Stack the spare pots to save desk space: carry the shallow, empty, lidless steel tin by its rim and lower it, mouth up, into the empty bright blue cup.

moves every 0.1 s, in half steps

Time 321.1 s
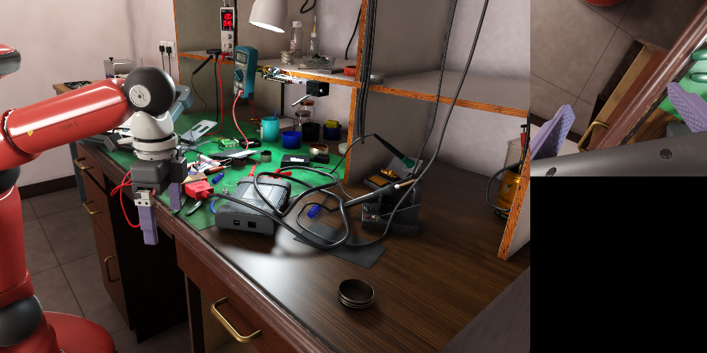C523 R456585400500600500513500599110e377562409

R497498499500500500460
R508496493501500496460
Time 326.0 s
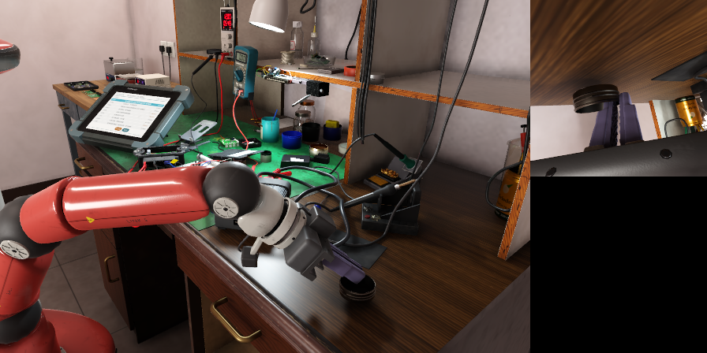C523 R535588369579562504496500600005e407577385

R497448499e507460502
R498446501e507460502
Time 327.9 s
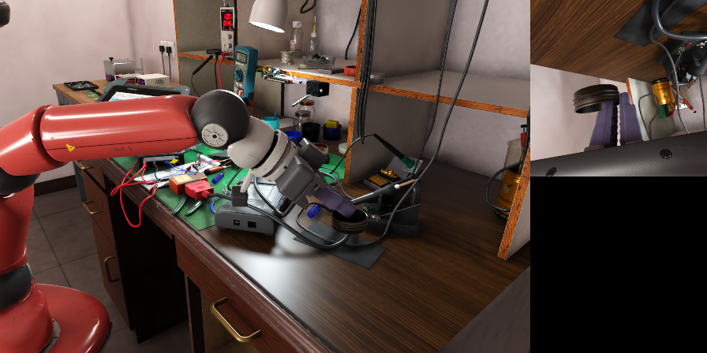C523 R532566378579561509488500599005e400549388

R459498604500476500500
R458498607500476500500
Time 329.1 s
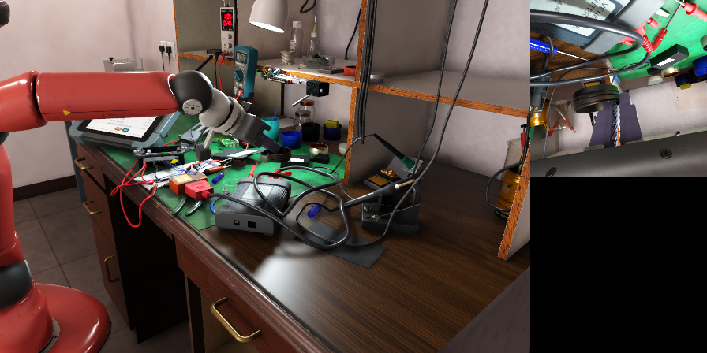C523 R505566449563560549438500579005e383539402

R457498605502476499500
R463498605502478499500
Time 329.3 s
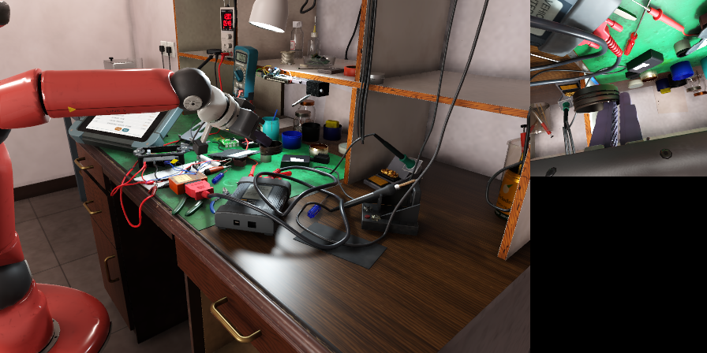C523 R500566461558560555432500573005e383538404

R471498602504480501500
R482500603507484502500
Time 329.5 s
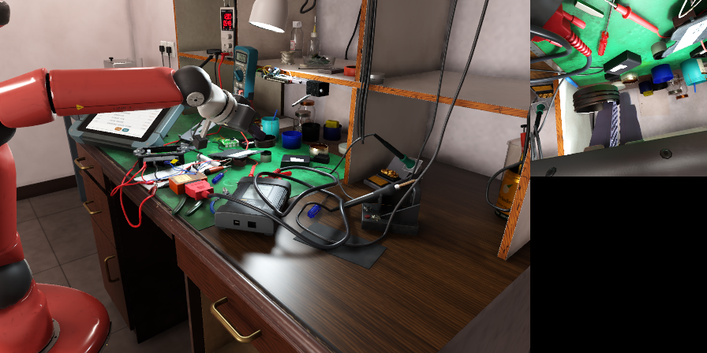C523 R497566472554559559426499568005e385539405

R492502602509488503500
R504506602509494503500
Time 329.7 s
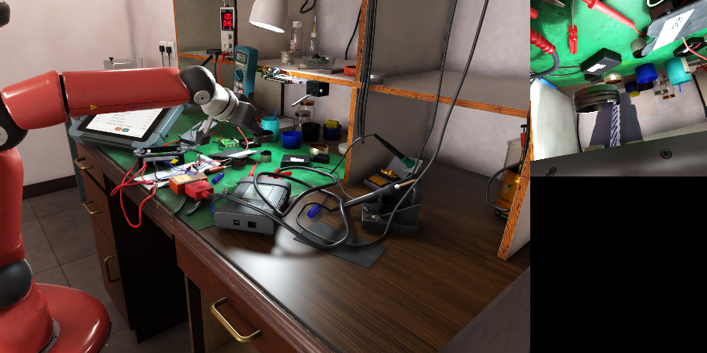C523 R497566483550558564423496564005e389540406

R515506601512498504500
R525508599515502506500
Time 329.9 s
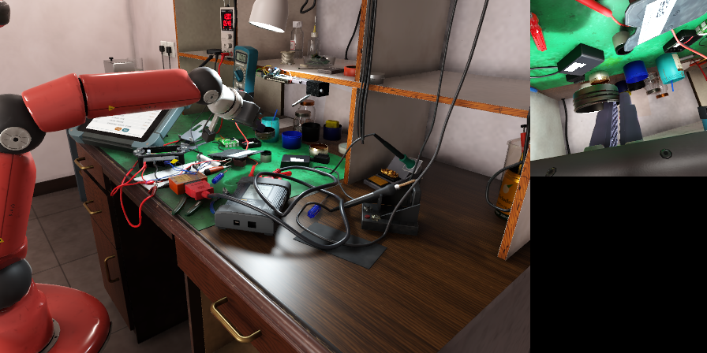C523 R498567491549557566423494563005e396542409

R535510598517504507500
R539510599518506509500
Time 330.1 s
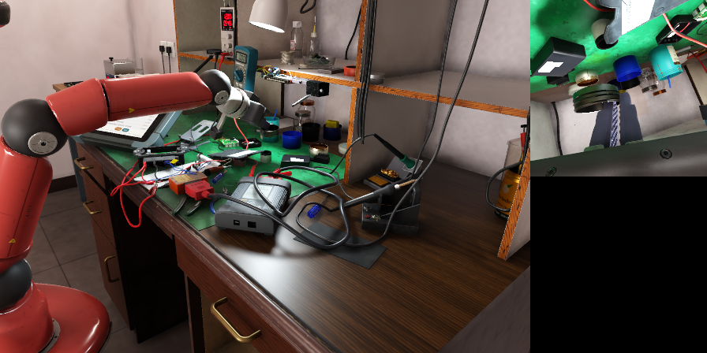C523 R502569505548554569424487564005e403545413

R541510598520506508500
R541510596520508508500
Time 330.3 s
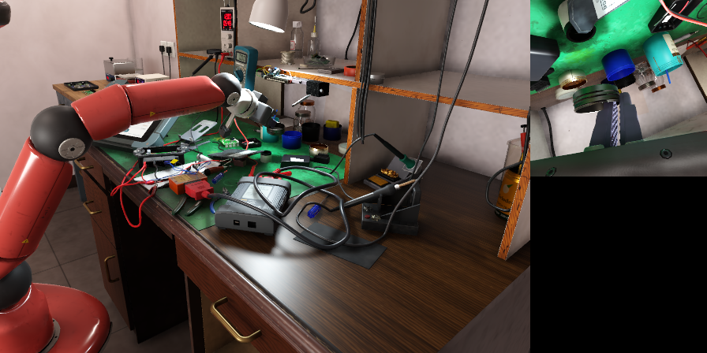C523 R507570516548551571426480564005e411549419

R541510590520508508500
R537508585518508509500
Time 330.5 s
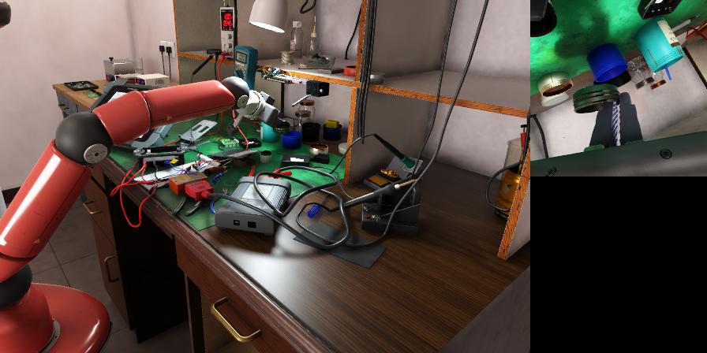C523 R511572526548548573429473565005e417554426

R534508575517508507500
R526506559515506506500
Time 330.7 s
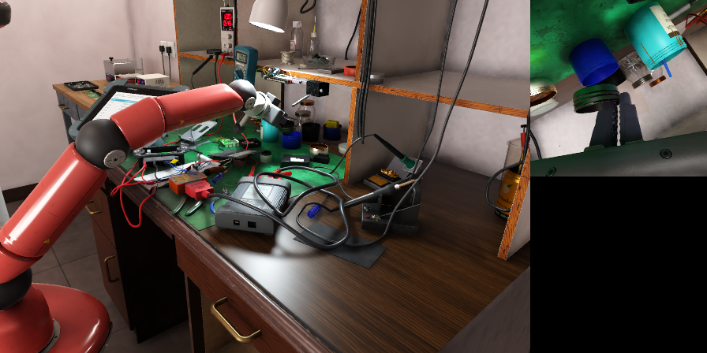C523 R514573532548546574431468565005e421559433

R517502539512504504500
R508500518
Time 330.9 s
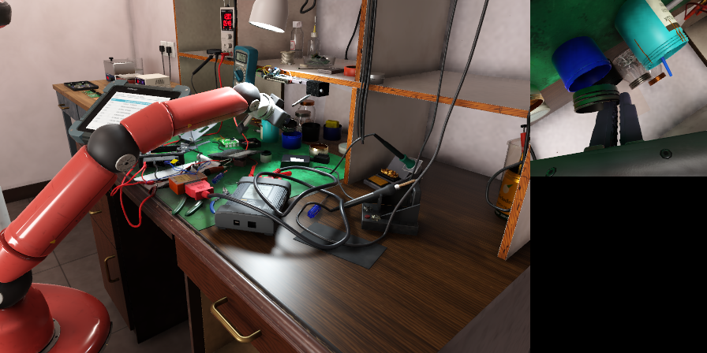C523 R517574538549544576433463564005e423562437

hold
hold
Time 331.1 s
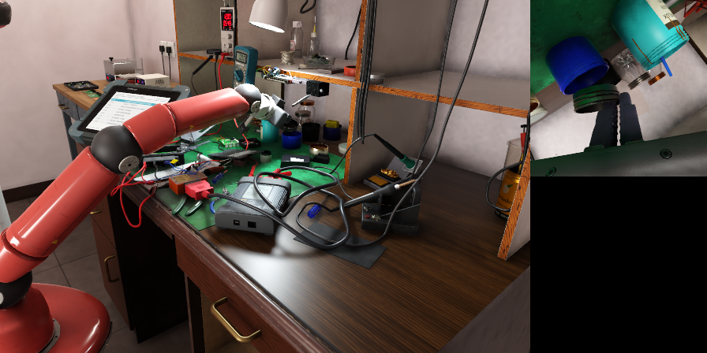C523 R518574540549543576433462564005e424563438

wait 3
R497496497
R498496494
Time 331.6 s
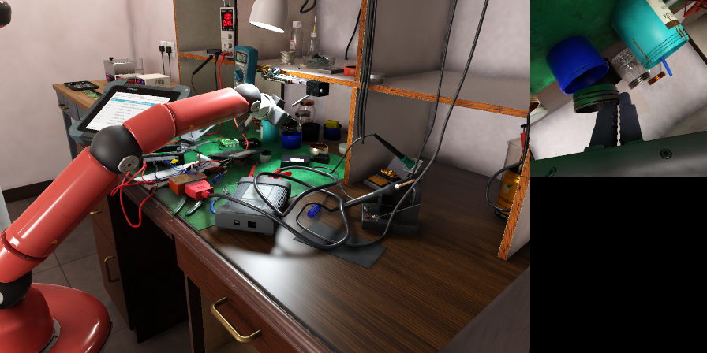C523 R518574540549543576433462564005e424563438

hold
hold
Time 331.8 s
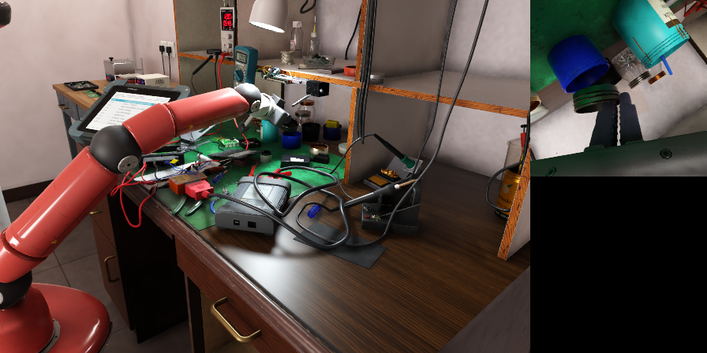C523 R518574539549543576433462564005e424563438

hold
R504498505504504505500
